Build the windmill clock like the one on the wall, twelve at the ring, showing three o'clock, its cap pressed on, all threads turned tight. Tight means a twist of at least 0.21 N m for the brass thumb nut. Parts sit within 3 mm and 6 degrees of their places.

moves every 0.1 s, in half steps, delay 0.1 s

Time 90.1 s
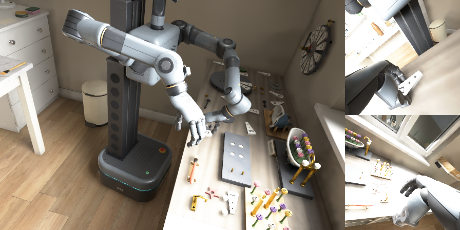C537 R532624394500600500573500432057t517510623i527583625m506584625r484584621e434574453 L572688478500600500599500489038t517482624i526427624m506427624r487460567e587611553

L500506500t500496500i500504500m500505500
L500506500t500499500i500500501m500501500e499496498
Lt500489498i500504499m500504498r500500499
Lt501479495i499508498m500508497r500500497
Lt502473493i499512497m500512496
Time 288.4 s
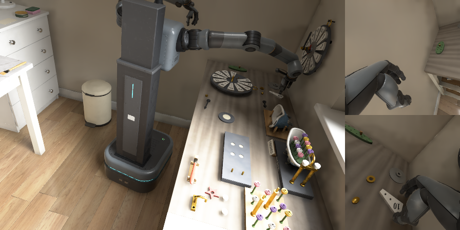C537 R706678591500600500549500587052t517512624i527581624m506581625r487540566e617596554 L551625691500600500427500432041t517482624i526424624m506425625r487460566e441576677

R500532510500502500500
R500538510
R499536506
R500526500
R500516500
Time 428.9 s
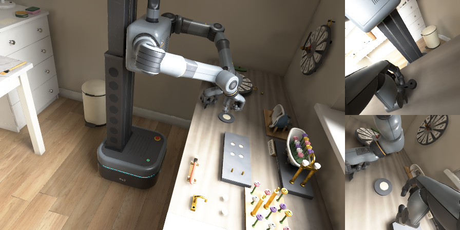C537 R595662489500600500585500553011t517527608i526565609m506544574r487540567e495590445 L580693543500600500600500496000t517465607i525447608m506456570r487460562e582610615

Lm500500497r500500497
hold
hold
L502498500m500500497r500499498
L503490503
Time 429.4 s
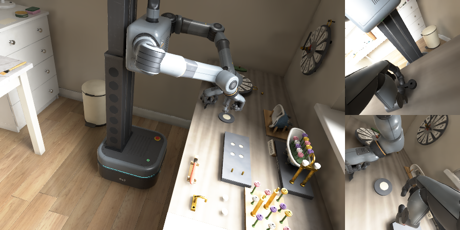C537 R595662489500600500585500553011t517527608i526565609m506544574r487540567e495590445 L580693543500600500600500496000t517465607i525447608m506456567r487460559e582610615

L511468515500490500500
L524444530500478500500m500499499r500499499
L545424554498462500500
L563412572498448501500e487450600
L571408582500440502500e476446601
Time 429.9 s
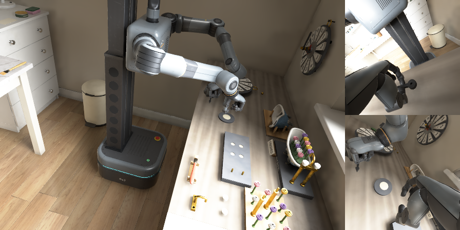C537 R595662489500600500585500553011t517527608i526565609m506544574r487540567e495590445 L586682550501600500599499513000t517465607i525447609m506455564r487458557e582605626

L574410587501438502500e467450597
L574416585500438500500e460458589
L574428585500436500500e459466579
L572454585502436500500e460478567
L574478585500438502500e462488557
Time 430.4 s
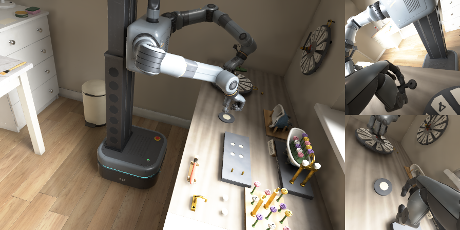C537 R595662489500600500585500553011t517527608i526565609m506544574r487540567e495590445 L606659573500600500575500566000t517465607i525447609m506455564r487458557e573592652

L576492586500438500500
L576500588500438500500
L574512587500438500500
L571524582500440500500e477502527
L560536570500448500500
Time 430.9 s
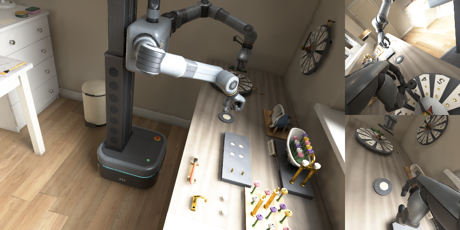C537 R595662489500600500585500553011t517527608i526565609m506544574r487540567e495590445 L626657596500600500525501597000t517465607i525447609m506455564r487458557e564591666

L545542554502460499500
L526534531502478499500
L510518509500492500500
hold
hold
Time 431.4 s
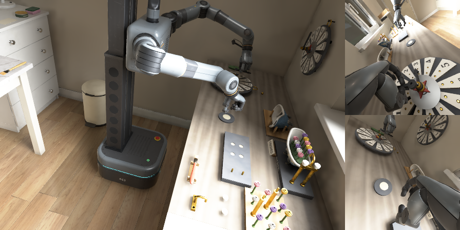C537 R595662489500600500585500553011t517527608i526565609m506544574r487540567e495590445 L637666608499600500494500600000t517465607i525447609m506455564r487458557e562593668

hold
L500500502500500498500
hold
hold
hold
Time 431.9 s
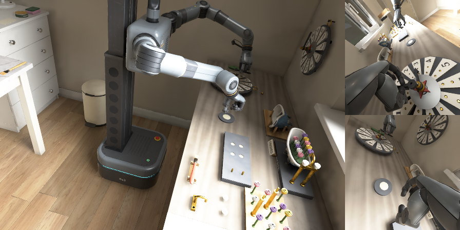C537 R595662489500600500585500553011t517527608i526565609m506544574r487540567e495590445 L637666608500600500494500600000t517465607i525447609m506455564r487458557e562593668

hold
L496500499498496500500
L492502500497494497500
L489502502495492497500
L492502500495492497500
L496504499
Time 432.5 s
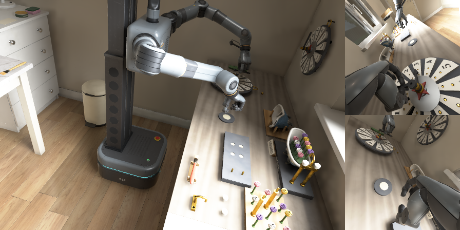C537 R595662489500600500585500553011t517527608i526565609m506544574r487540567e495590445 L635666608502600497488503599000t517465607i525447609m506455564r487458557e559593671

L500506498
L501506494
L504506493
L503506495
L500506498
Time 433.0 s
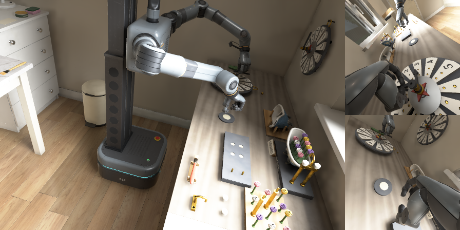C537 R595662489500600500585500553011t517527608i526565609m506544574r487540567e495590445 L636668607503600497488504599000t517465607i525447609m506455564r487458557e560594671

L498504500499500498500
L496502501499500496500
hold
L499500504499500498500
L501500504499500498500
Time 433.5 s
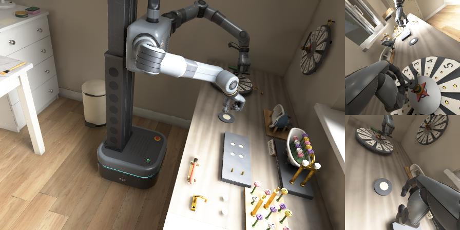C537 R595662489500600500585500553011t517527608i526565609m506544574r487540567e495590445 L635668607505600496488505599000t517465607i525447609m506455564r487458557e559594672

L501500502
L502500500500500498500t501497499i500504497r500499500
L502502499501500496500
L501502496
L499500496499500498500
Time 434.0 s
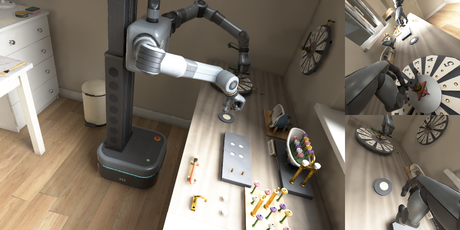C537 R595662489500600500585500553011t517527608i526565609m506544574r487540567e495590445 L636669607507600496488505599000t517465607i525447608m506455564r486457556e559594672

hold
hold
L498500500501500496500
L496502499502500492500
L499502498502500492500
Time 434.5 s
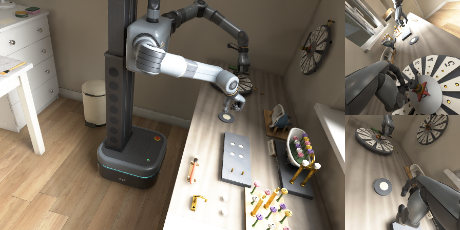C537 R595662489500600500585500553011t517527608i526565609m506544574r487540567e495590445 L636669607510599496488506599000t517465607i525447608m506455564r486457556e558594673

L501500496499500494500
L500500500499500496500
L496500501499500496500
L498502500499500496500
L502502499499500496500
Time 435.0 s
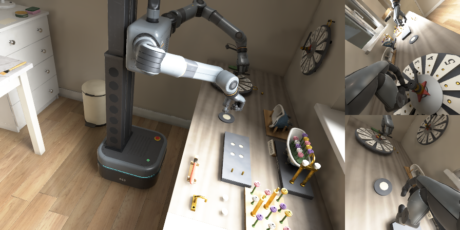C537 R595662489500600500585500553011t517527608i526565609m506544574r487540567e495590445 L636669606515599495489506599000t517465607i525447608m506455564r486457556e557593674

L502502500497500495500
L497500503495500497500
L499502504492500500500
L501504502489500502500
L501502502
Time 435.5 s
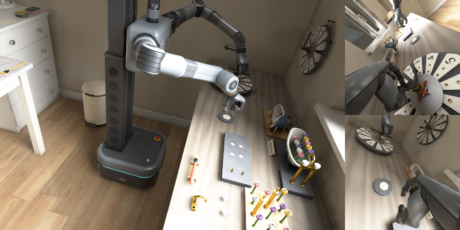C537 R595662489500600500585500553011t517527608i526565609m506544574r487540567e495590445 L636670607517598490489512599000t517465607i525447608m506455564r486457556e555594675

L501500502e503496497
hold
hold
L498502501494502499500
L496502501488502497500
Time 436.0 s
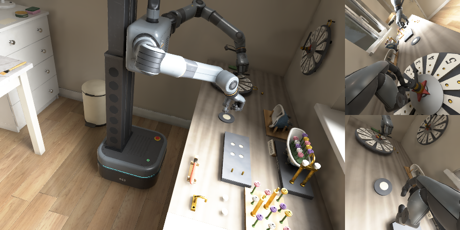C537 R595662489500600500585500553011t517527608i526565609m506544574r487540567e495590445 L636670607517598488489514598000t517465607i525447608m506455564r486457556e556594675

L498504501488500497500
L502504500491500496500
L500504502495500495500
L498502501497500495500
L498504500
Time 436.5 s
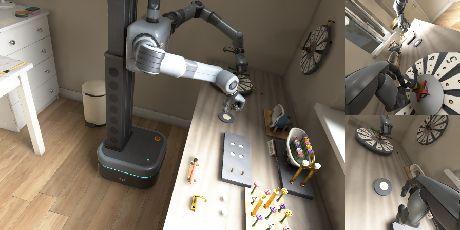C537 R595662489500600500585500553011t517527608i526565609m506544574r487540567e495590445 L636671607521596480490523597000t517465607i525447608m506455564r486457556e554596677

L500504500500500498500
L500502500
L500502500
hold
hold
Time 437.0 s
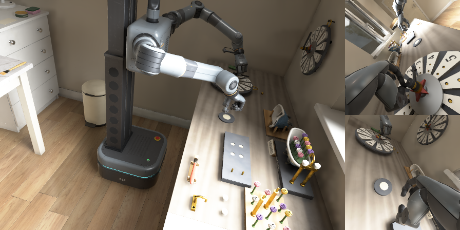C537 R595662489500600500585500553011t517527608i526565609m506544574r487540567e495590445 L636672607522596480490523597000t517465607i525447608m506455564r486457556e554597677

hold
hold
Lt501498499i500502499
Lt501500500i500501500
Lt500501500i500499500
Lt500502500i500498500
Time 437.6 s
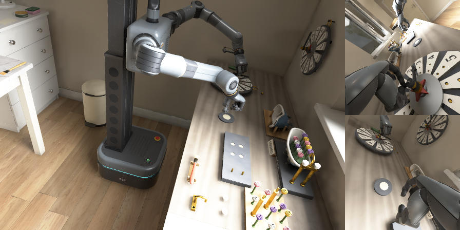C537 R595662489500600500585500553011t517527608i526565609m506544574r487540567e495590445 L636672607522596480490523597000t517466607i525446608m506455564r486457556e554597677

Lt500502500i500497500
Lt500503500i500497500
Lt500507500i501491500m500501504r500501504
Lt500505500m500500506r500502506
Lt500502500m500500506r500502507
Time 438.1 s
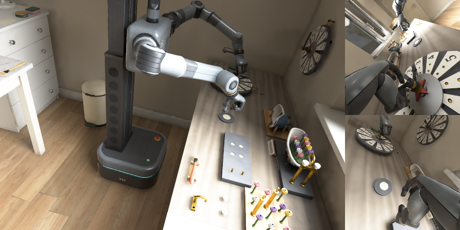C537 R595662489500600500585500553011t517527608i526565609m506544574r487540567e495590445 L636672607522596480491523597008t517472607i525439608m506456566r487458559e554597677

Lm500500506r500501505
Li500499500m500501505r500501504
hold
Lm500500502
L500498500r500500501
L500494500
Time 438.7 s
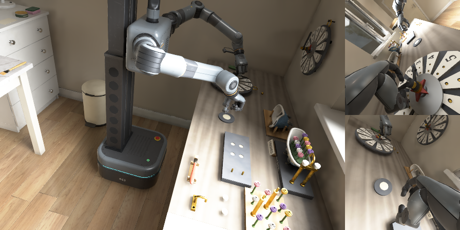C537 R595662489500600500585500553011t517527608i526565609m506544574r487540567e495590445 L636672607522596480490523597010t517472607i526435608m506456574r487460566e554597677

L498492500
L502478499500492502500
L511458496501480502500
L520452494503466505500
L527462492505456505500
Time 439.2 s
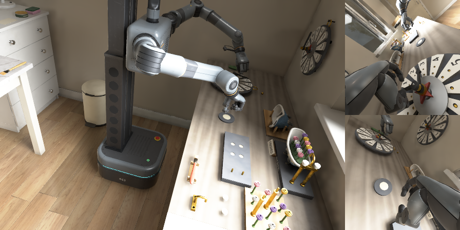C537 R595662489500600500585500553011t517527608i526565609m506544574r487540567e495590445 L638665606522596483480522596010t517472607i526435608m506456575r487460567e552593677

L529472488505452505500e499460487
L530476487503452505500e505452479
L527480488501456504500e508452473
L525490491501458504500e508474481
L524496493501458504500e512502491
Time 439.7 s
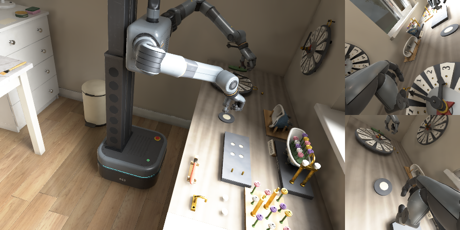C537 R595662489500600500585500553011t517527608i526565609m506544574r487540567e495590445 L645659604522597495444517581010t517472607i526435608m506456575r487460567e553583673

L529500492499454506500e518520494
L535498492499446506500
L544500488498432508500
L556504482496412509500
L567518479491396510500e574512411
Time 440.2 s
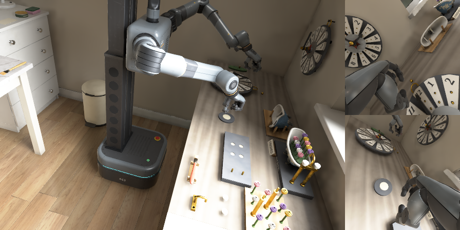C537 R595662489500600500585500553011t517527608i526565609m506544574r487540567e495590445 L653658602515599504411512545010t517472607i526435608m506456575r487460567e560586668

L571542480489390510500e580522385
L568558481489392510500e575540372
L559566483490402508500e564562369
L548558489491416504500e545566379
L530538495494442501500
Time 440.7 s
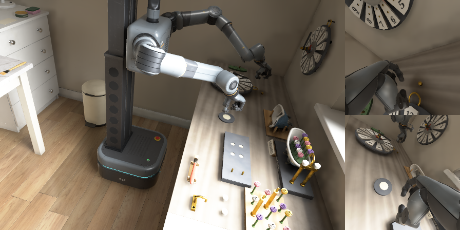C537 R595662489500600500585500553011t517527608i526565609m506544574r487540567e495590445 L671670597501600503412502452010t517472607i526435608m506456575r487460567e579595638

L515516497496468499500
L504506499498486500500
hold
hold
L504510499t500502501i500498501
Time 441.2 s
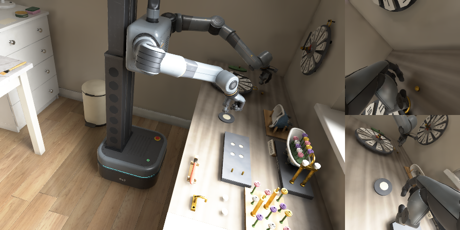C537 R595662489500600500585500553011t517527608i526565609m506544574r487540567e495590445 L675675596500600500430500428010t517472607i526435608m506456575r487460567e582603625

L507522497
L512542495t500502500i500498500
L516556493
L515558495
L511554496
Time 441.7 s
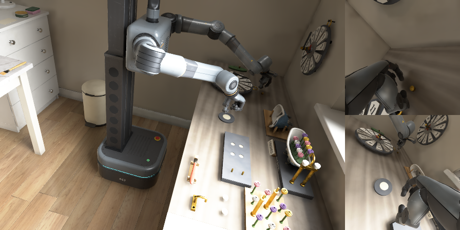C537 R595662489500600500585500553011t517527608i526565609m506544574r487540567e495590445 L678683595500600500430500428013t517474607i526433609m506456575r487460567e583610620

L506542499
L502532500
L500520500
L500510502
Li500500501
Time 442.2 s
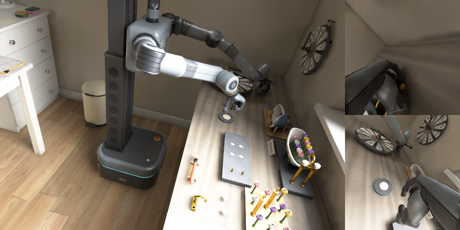C537 R595662489500600500585500553011t517527608i526565609m506544574r487540567e495590445 L680693595500600500430500428013t517474607i526433608m506456575r487460567e582619614

L500508500t500500501
hold
hold
L498506501t500498501i500502501
L498504501t500496501i499504501
L500504500t500496500
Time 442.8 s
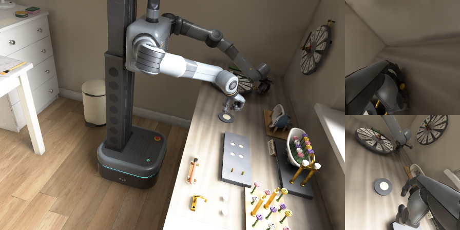C537 R595662489500600500585500553011t517527608i526565609m506544574r487540567e495590445 L680693595501600500430500428011t517473608i526435609m506456575r487460567e582619615

Li499505500
L498504500t500498500i499505500
Lt500498500i499505500
L498504500t500498500i500505500
R500500500 Lt500502500i500501500
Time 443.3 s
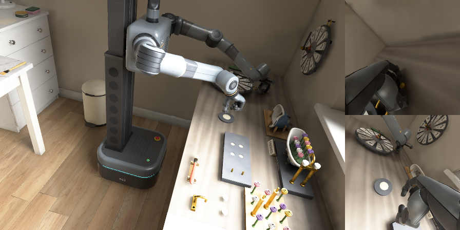C537 R595662489500600500585500553011t517527608i526565609m506544574r487540567e495590445 L680693595501600500430500428004t517469607i525441609m506456575r487460567e582619615

Lt500500499i500502499m500500499r500500499
Lt501497499i500503498m500500497r500500497
hold
Lt501495499i500504499m500500497r500500497
Lm500500497r500500497
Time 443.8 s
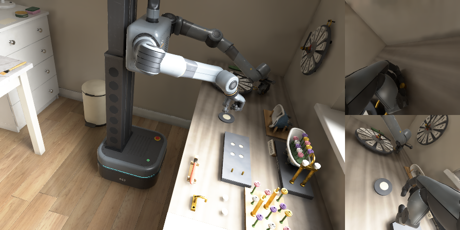C537 R595662489500600500585500553011t517527608i526565609m506544574r487540567e495590445 L680693595501600500430500428003t517469607i525443608m506456572r487460564e582619614

Lm500500497r500500497
Li500504499m500500497r500500497
hold
Lm500500497r500499497
L500498502
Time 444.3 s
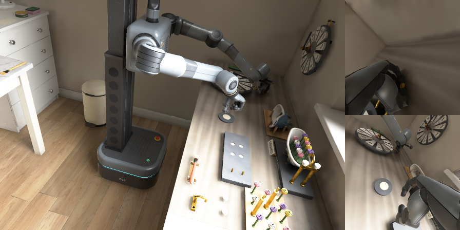C537 R595662489500600500585500553011t517527608i526565609m506544574r487540567e495590445 L680693595501600500430500428003t517469607i525443609m506456568r487460560e582619614

L498490501i500504498m500500497r500499498
L498466501r500499499e505466515
L493440503t500498500i500502499r500499500e506444526
L471422508m500500502r500500502
L447414514m500500503
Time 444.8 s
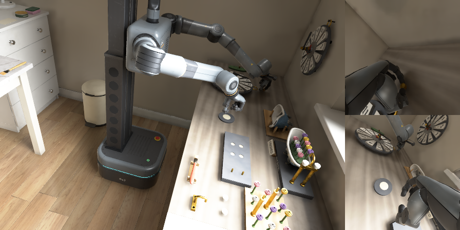C537 R595663489500600500585500553011t517527608i526565609m506544574r487540567e495590445 L678684595500600500430500428003t517469608i525443609m506456564r487458558e582612618

L423414523t501497499r500500502
L403420528t501496498i500503498
L392438530500502502500i500504498e456428599
L388462531t501495498m500500498r500500499e453446587
L385484533501500502500r500500498e452468581
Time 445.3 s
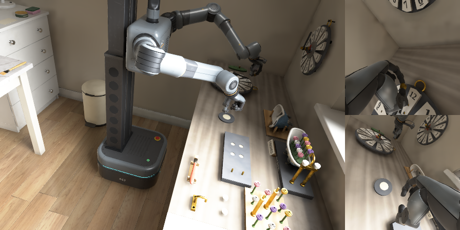C537 R595662489500600500585500553011t517527608i526565609m506544574r487540567e495590445 L651664603501600500430500429003t517469607i525443609m506456567r487458560e573587649

L388498531501500502500m500500497r500499497e452480573
L401504528m500499498e455484559
L418508524
L447510514
L478510507
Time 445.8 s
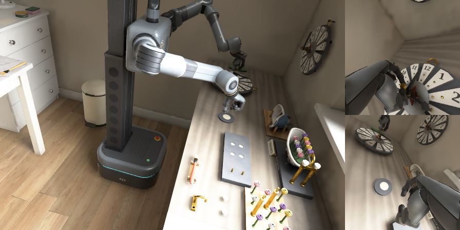C537 R595662489500600500585500553011t517527608i526565609m506544574r487540567e495590445 L627665610501600500430500429003t517468607i525443609m506455564r486457557e563584664

L496508501t501497499
L500504500t501499500i500502499m500501501r500501501
Lm500501503r500501502
Lr500501503
Lm500500503
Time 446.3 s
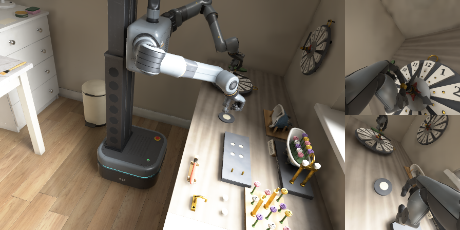C537 R595662489500600500585500553011t517527608i526565609m506544574r487540567e495590445 L626666610500600500430500429003t517469608i525443609m506456566r487458558e563585664

hold
hold
L503502503
L505506503
L505512503
L503514503
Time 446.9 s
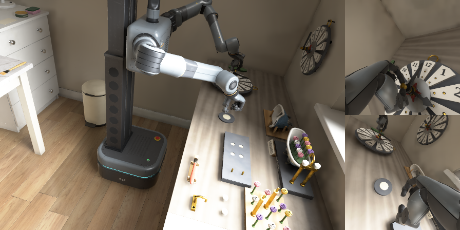C537 R595662489500600500585500553011t517527608i526565609m506544574r487540567e495590445 L627667610500600500430500429004t517469608i525443609m506456568r487458560e563585664

L502512500
L500508500
L498504500
hold
L500500500
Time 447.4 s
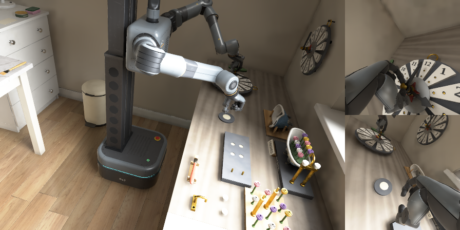C537 R595662489500600500585500553011t517527608i526565609m506544574r487540567e495590445 L628669611500600500430500429004t517470608i525443609m506456568r487458560e564586664

hold
L500500500m500500501r500500501
Lt500499500i500501500m500500501
Lt500501500i500499500m500500499r500500499
Lt500502500i500498500m500500499r500500499
Lt500502500i500498500
Lt500503500i500497500
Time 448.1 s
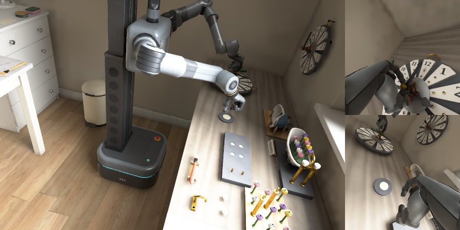C537 R595662489500600500585500553011t517527608i526565609m506544574r487540567e495590445 L628669611500600500430500429006t517471608i525441609m506456568r487458560e564586664

Lt500501500i500496500m500500502r500500502
Lt500499500m500500504r500501504
Lm500500505r500501505
L500498500m500500504r500501504
L500494500
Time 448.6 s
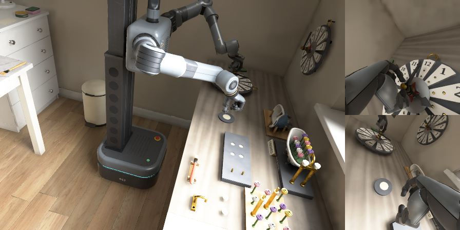C537 R595662489500600500585500553011t517527608i526565609m506544574r487540567e495590445 L628669611500600500430500429008t517472608i525437609m506456573r487460565e564586664

L500486500
L500482500m500500501r500500501
L500488502m500500501
Lm500500501r500500501
L500500500
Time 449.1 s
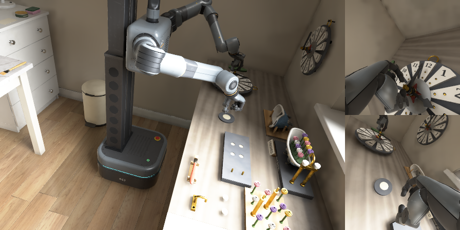C537 R595662489500600500585500553011t517527608i526565609m506544574r487540567e495590445 L628666611500600500430500429008t517471608i525437609m506456574r487460566e563585664

hold
L498498500t501497500i500503500
L498494500t500495500i499505500
L500490500i499505500
Lt500497500i500505500
Lt500498500i499505500
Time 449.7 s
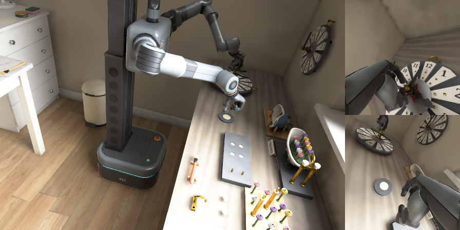C537 R595662489500600500585500553011t517527608i526565609m506544574r487540567e495590445 L628665611500600500430500429001t517467608i525442609m506456575r487460566e563585664

L500502500t500497500i499505500
L500504500t500496500i499505500
L500510500t500496500
L500514500t500496500
L500518500t500496500
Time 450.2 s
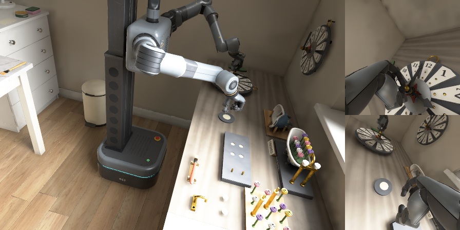C537 R595662489500600500585500553011t517527608i526565609m506544574r487540567e495590445 L628666610500600500430500429000t517462607i524449609m506456575r487460567e563585664

L500524502
L501528504t501497501i500501500
L501534504t501499499i500503498
L499534504t502494497i500508495m500500498r500500498
L499534504t503487494i499513492m500500497r500500497
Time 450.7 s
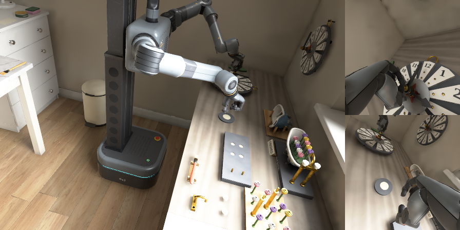C537 R594662489500600500585500553011t517527608i526565609m506544574r487540567e495590445 L628667610502600500429501429000t517460605i524449607m506456575r487460566e563586664

Lt503485493i499515491m500500497
Lm500500497r500500497
Lm500500497r500500497
Lm500500497r500500497
L499530504t503485494i499514491
